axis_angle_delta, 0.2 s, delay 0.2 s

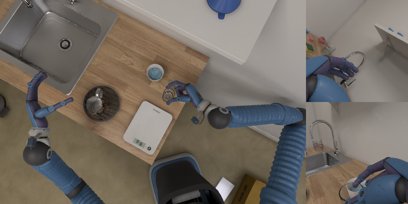R 662 -37 138, 27 75 -60, 96 -20 18, 33, tips 15 8 145, 15 75 142, 6 37 67, -9 36 58. L 770 358 330, 56 -83 3, -83 -56 -2, 116, tips 15 27 139, 23 -111 142, 6 -111 142, -11 -111 137. Camera 531 71 1039, 13 -3 -99, -28 -96 0

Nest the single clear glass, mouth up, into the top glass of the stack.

right position: 0.0 0.1 -2.3; rotation: 0.98 -0.17 0.01 0.5; gripper: 1.8; thumb: 0.0 1.0 0.1; index: 0.1 -1.4 -0.3; middle: 0.0 0.0 0.0; ring: 0.0 -0.1 0.0
left position: 0.0 0.0 0.0; rotation: 0.19 -0.97 -0.17 0.1
